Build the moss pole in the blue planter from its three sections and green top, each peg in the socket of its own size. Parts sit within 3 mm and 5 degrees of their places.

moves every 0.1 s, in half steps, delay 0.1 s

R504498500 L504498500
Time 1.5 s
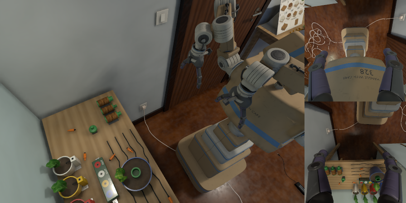C555 R553655399500600500545500411126t500426646i500574647e586593443 L588655345500600500455500589126t500575646i500426647e641598324

R504492500 L504492500e504492496
R504478500e500482498 L504480500e513472487
R504462500e502466496 L504464498e519454484
R504450498e505456492 L504450498e519448490
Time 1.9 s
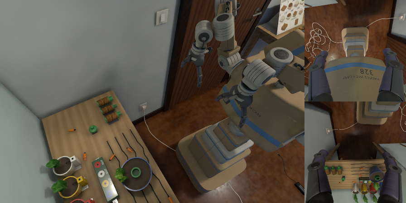C555 R553649399500600500545500411126t500426646i500574647e587589443 L588649346501600499455501589126t500575646i500426647e645592323

R504446498e505454490 L504446500e516450495
R502450500e503458492 L504450500e510454495
R502456500e500460496 L502456498e505456494
R502460498e498460498 L502460498e505456494
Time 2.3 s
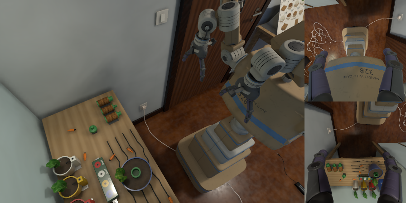C555 R553639399500600500545500411126t500426646i500574647e588579442 L588639346501600500455501589126t500575646i500426647e648581322

R502468498e490466505 L504468498e501458490
Re489478507 L504482500e501470490
R504494500
hold
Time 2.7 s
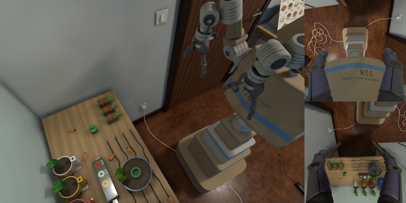C555 R553637399500600500545500411126t500426646i500574647e586574443 L588636346501600500455500589126t500575646i500426647e648574320

hold
L504496498
hold
B503500500
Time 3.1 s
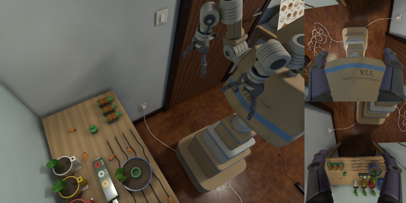C555 R553636399500600500545500411126t500426646i500574647e587574443 L588636345500600500455500589126t500575646i500426647e649575320

B508499501
B515498503
B522498504
B528498505
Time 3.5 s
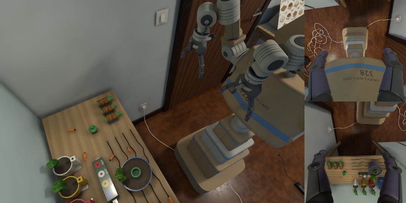C555 R546636395500600500546500411126t500426646i500574647e580574440 L581636342500600500454500589126t500575646i500426647e643575318

B533497505
B538497506
B541497507
B544496508
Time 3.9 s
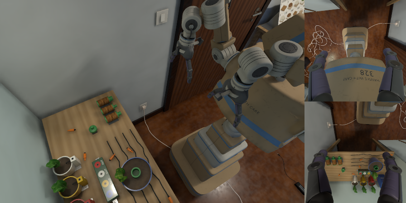C555 R532636388500600500547500412126t500426646i500574647e564574432 L568636335500600500453500588126t500575646i500426647e629575312

B545496508
B546496508
B546496507
B544496507
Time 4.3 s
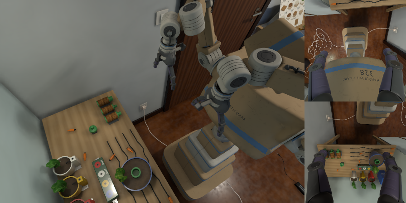C555 R513636377500600500549500413126t500426646i500574647e544574423 L550636326500600500451500587126t500575646i500426647e612575304

B542497507
B538497506
B534497506
B528497505
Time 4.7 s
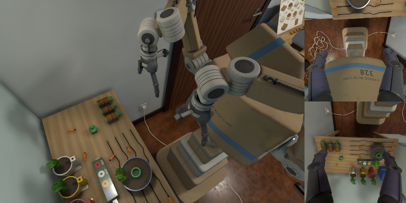C555 R495636367500600500551500414126t500426646i500574647e528574415 L534636316500600500449500586126t500575646i500426647e598574296

B522498504
B515499502
B508499501
hold
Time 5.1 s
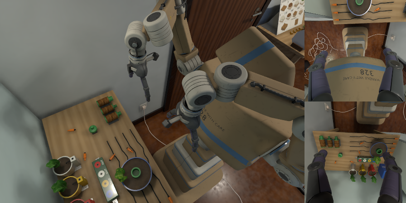C555 R490636364500600500552500414126t500426646i500574647e521574411 L529636314500600500448500586126t500575646i500426647e592574293

hold
hold
hold
hold
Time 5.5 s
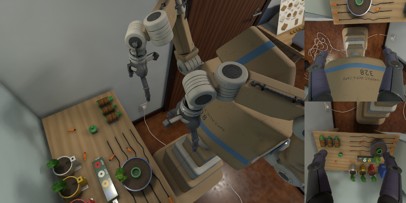C555 R490636364500600500552500414126t500426646i500574647e520574411 L529636314500600500448500586126t500575646i500426647e592574293

hold
hold
hold
R496508504t500510500i500490500e496502504 L506498498
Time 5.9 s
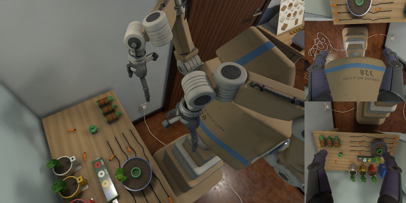C555 R490636364500600500552500414126t500426646i500574647e520574411 L529636314500600500448500586126t500575646i500426647e592574294

R487520511t500512500i500488500e493504513 L505498494
R474536524t500511500i500489500 L507498491
R465550533t500508499i500490499 L511498489
R457558538t500506500i500489500 L515498487
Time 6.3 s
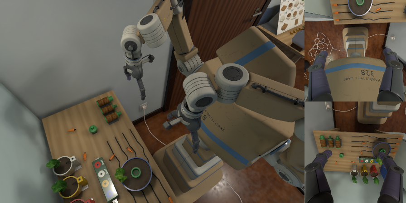C555 R484644369501600500551500414105t500439646i500560647e516577416 L530636312500600500448500586126t500575646i500426647e593574292

R453560540t500506500i500489500 L519498482
R453560542t500506500i500488500 L522496476
R453558542t500507500i500489500 L524496474
R453560542t500507500i500489500 L526496472
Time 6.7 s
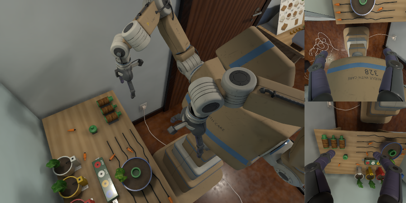C555 R473658378501600500552499414083t500447646i500547647e507584423 L534636308500600500448500586126t500575646i500426647e597572288

R451560542t500508500i500488500 L528498470
R451558542t500508500i500490500e463542519 L528498470
R451558542t500508500i500495500e461548519 L527498468e514496477
R452558544t500508500i500496500e463550517 L527498468e510498473
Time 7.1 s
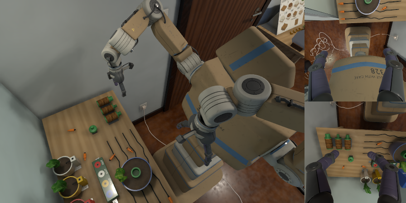C555 R460674389501600500552499414061t500457646i500535647e499593428 L540636300500600500448500586126t500575646i500426647e601570282

R452558544t500508500i500498500e465550515 L528498470e510498473
R451556542t500502500i500493499e469548511 L528498470e510500477
R451558540t500511498i500481496e470548507 L530498469e510500477
R453558540t500503499i500496499e472546502 L530498469e510500477
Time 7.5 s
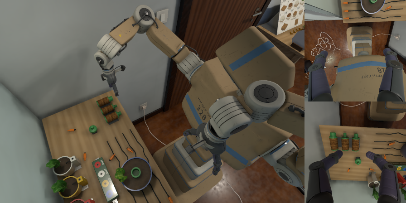C555 R451686398501600500552499414049t500463646i500528646e492604430 L545636294500600500448500586126t500575646i500426647e605570275

R453560540t500503500i500505501e474546500 L527498468e510502475
R453560538e474550496 L527498468e508502475
R453562538e471558494 L528500470e508504477
R455566538i500503500e471566492 L526498472e506504477
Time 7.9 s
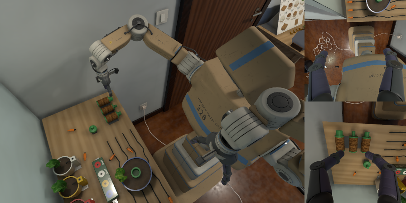C555 R440701407501600500552499414050t500466646i500532647e486615430 L550636287500600500448500586126t500575646i500426647e608570268

R459566536e475562486 L522498476e504504480
R461566533e476562480 L520498478e505502486
R464570529e477564470 L520498480
R470572523e479566466 L517498485
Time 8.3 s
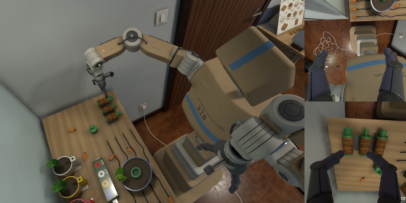C555 R430719416501600500552500414051t500466646i500533647e481629426 L554636282500600500448500586126t500575646i500426647e611571264

R475568518e483566465 L513498487
R485552511e489554471 L509498491e500496496
R493532507e494538474 L508498495
R500514502e497520484
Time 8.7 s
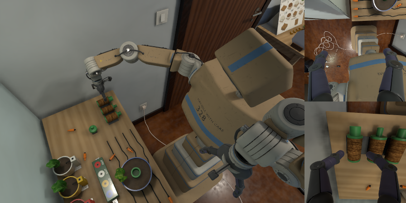C555 R426730418501600500552500414051t500466646i500533647e478640420 L555636280500600500448500586126t500575646i500426647e613571263

R504504500500500502500e500510496 L506502498
Re500502498
hold
hold
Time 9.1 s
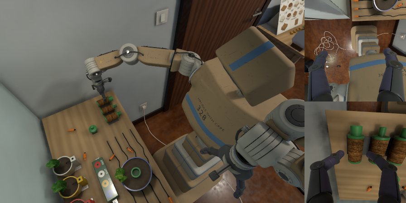C555 R426730418500600500552500414051t500466646i500533647e478641420 L555636280500600500448500586126t500575646i500426647e612571263

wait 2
R506494498
R508492497 L506496499
R508492499 L508496499
hold
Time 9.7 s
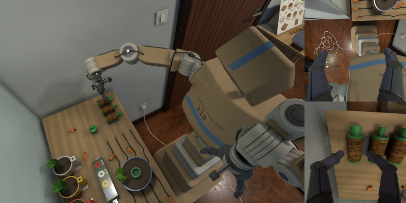C555 R426729418500600500551500414051t500466646i500533647e479640421 L556636280500600500448500586126t500575646i500426647e613571263

hold
hold
R504506500
R504516500500502500500
R504530500
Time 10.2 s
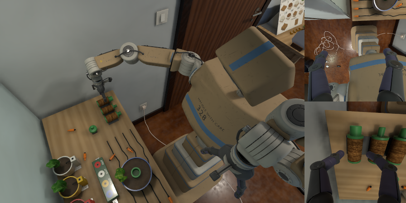C555 R427731418500600500551500414051t500466646i500533647e478642420 L556636280500600500448500586126t500575646i500426647e613571263

R502538498
R502538498
R502532500
R504522500
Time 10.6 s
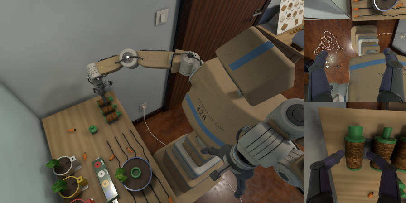C555 R426739418500600500551500414051t500466646i500533647e478649416 L556636280500600500448500586126t500575646i500426647e613571263

R504512500
R506504499
hold
hold
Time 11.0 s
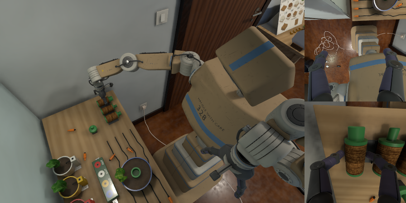C555 R426742418500600500551499414049t500466646i500531646e478650415 L556636280500600500448500586126t500575646i500426647e613571263

Rt500505500i500496500
hold
R504498498t500505500i500496500
Rt500502499i500496499
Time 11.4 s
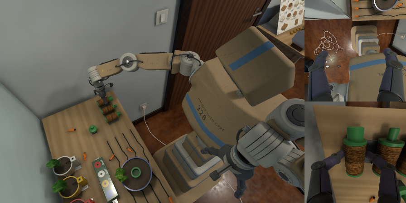C555 R426742418500600500551500414044t500469646i500530647e478651415 L556636280500600500448500586126t500575646i500426647e613571263

Rt500508498i500488497
Rt500513496i500480494
Rt500515496i500479494
Rt500515496i500479494
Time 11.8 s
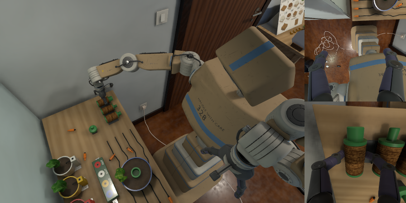C555 R426742418500600500551500414042t500470646i500528646e478651415 L556636280500600500448500586126t500575646i500426647e613571263

hold
hold
R504494500
R506486498
R506472496498500502500
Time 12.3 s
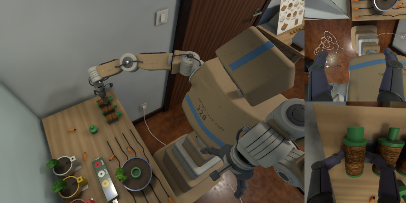C555 R426742418500600500551500414041t500470646i500528646e478650415 L556636280500600500448500586126t500575646i500426647e613571263

R505450486493498507500
R502432474489496511500 L504498500
R500422454481492516500
R501424436478490520500
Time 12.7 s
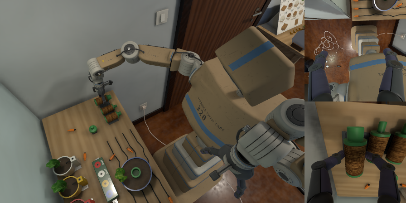C555 R425729412492599491554497416041t500470646i500528646e481640429 L556636280500600500448500586126t500575646i500426647e613571263

R501430420476490522500
R505442411474488520500
R510450407474488520500
R514456406474490522500
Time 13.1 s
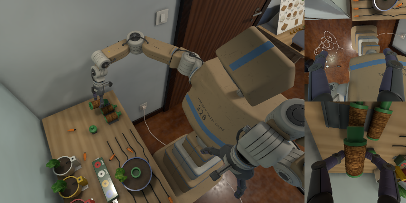C555 R425715390475592470562491422041t500470646i500528646e486637440 L556636280500600500448500586126t500575646i500426647e613571263

R522462404474490522500
R528466401474488520500
R534470403474488520500
R540472402472488522500e507508513
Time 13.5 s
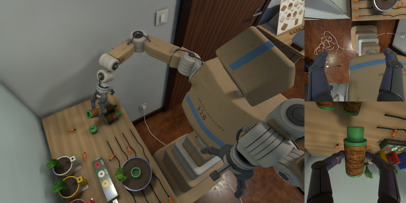C555 R430709371466581453569488429041t500470646i500528646e489639444 L556636280500600500448500586126t500575646i500426647e613571263

R546474406472490522500
R553478409474490520500
R557482411474488522500
R561484413474488522500
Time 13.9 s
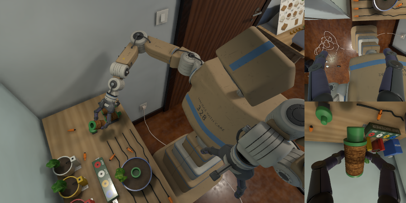C555 R441703347457561434577487438041t500470646i500528646e489642445 L556636280500600500448500586126t500575646i500426647e613571263

R567488414474488522500
R571490416474488522500
R573492418474488522500e485546461
R576494421474488524500e486556455
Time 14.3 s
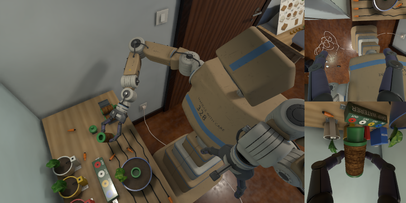C555 R454701331455543422584489446041t500470646i500528646e487650440 L556636280500600500448500586126t500575646i500426647e613571263

R580496425474490524500e491574447
R582500429474490522500e499588438
R582504429474490522500e506594429
R580506429474490522500
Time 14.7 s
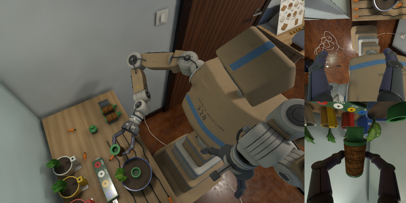C555 R471700314456520412589494454041t500470646i500528646e486668426 L556636280500600500448500586126t500575646i500426647e613571263

R576508431478492520500
R571510436481494518500
R554510449487494513500
R535506467491496507500
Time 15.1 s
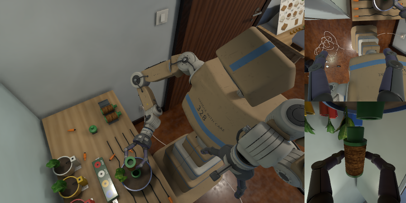C555 R485702301460502408592500460041t500470646i500528646e492684412 L556636280500600500448500586126t500575646i500426647e613571263

R519502484
hold
hold
hold
hold
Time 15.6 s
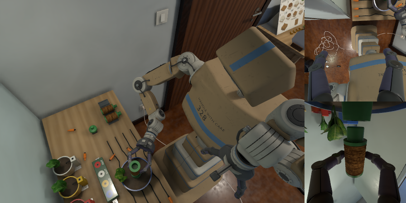C555 R488703299460500408592500460041t500470646i500528646e493686410 L556636280500600500448500586126t500575646i500426647e613571263

hold
R498498502
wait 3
R504498500
R504500500
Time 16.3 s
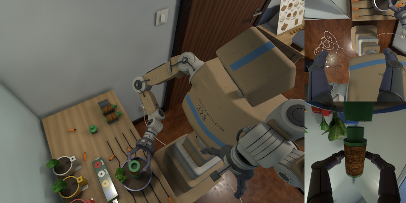C555 R487703299460500408592500460041t500470646i500528646e493686410 L556636280500600500448500586126t500575646i500426647e613571263

R504504500e497498492
R504506500500500498500
R504510500
R504514500
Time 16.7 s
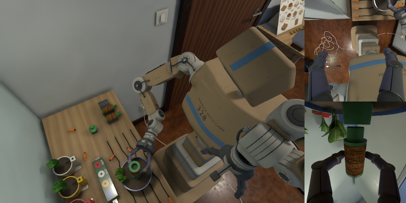C555 R488706299460500408592499460041t500470646i500528646e493687409 L556636280500600500448500586126t500575646i500426647e613571263

R504518500
R502520502
R502520502
R502516500
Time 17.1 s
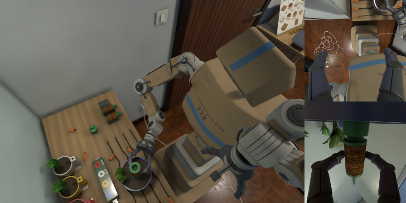C555 R488710299460500408592499460041t500470646i500528646e495689408 L556636280500600500448500586126t500575646i500426647e613571263

R502510500
R502504500
hold
hold
hold
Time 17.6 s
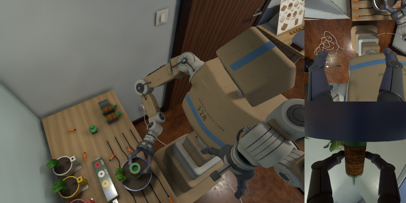C555 R488712299460500408592499460043t500469646i500528646e496689408 L556636280500600500448500586126t500575646i500426647e613571263

Rt500507499i500489498
Rt500499500i500499500
Rt500498500i500502500
Rt500496500i500504500
Rt500496500i500504500
Rt500497500
Ri500503500
Ri500503500
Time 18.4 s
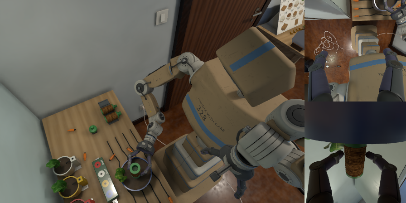C555 R488712298460500408592499460052t500465646i500533646e496690408 L556636280500600500448500586126t500575646i500426647e613571263

R505498508
R509498517
R513496531
R514494547504502498500
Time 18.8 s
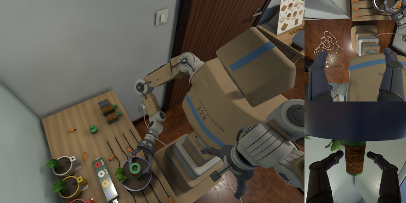C555 R489712302460501408592499460054t500465646i500535646e496690411 L556636280500600500448500586126t500575646i500426647e613571263

R505492558509506493500
R491488561517508489500e482466550
R473486557523510484500t500502500i500497500e474450548
R458486550524512480500t500506499i500491499e470438547
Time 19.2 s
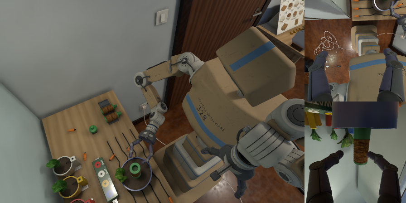C555 R487710315456515412589496455054t500465646i500535646e493683422 L556636280500600500448500586126t500575646i500426647e613571263

R450486544526512480500t500502500i500497500
R445488543528512480500i500501500
R443492543528512480500t500498501i500504501
R441492543528512480500
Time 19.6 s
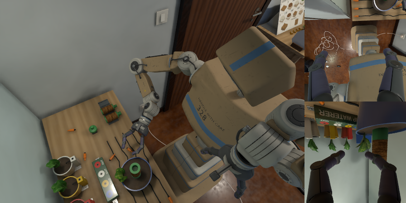C555 R474709325452540422584493446049t500467646i500532646e487665432 L556636280500600500448500586126t500575646i500426647e613571263

R446494545528512480500
R444498549528514480500
R444500551530514479500e483420493
R448502553530514477500e487432483
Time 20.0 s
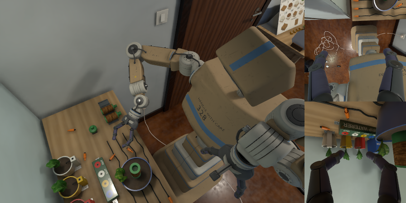C555 R460709337453563438576493435051t500466646i500534647e484647435 L556636280500600500448500586126t500575646i500426647e613571263

R451502556532514477500e488444481
R455504556532512477500e488454479
R459506558532514477500
R465510561530514477500
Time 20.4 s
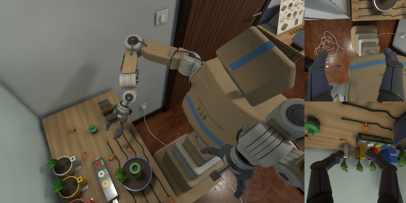C555 R450711351459581459567497426051t500466646i500534647e482637432 L556636280500600500448500586126t500575646i500426647e613571263

R473510562530512477500
R477512564530512477500
R481516564530514479500
R487518563528514480500
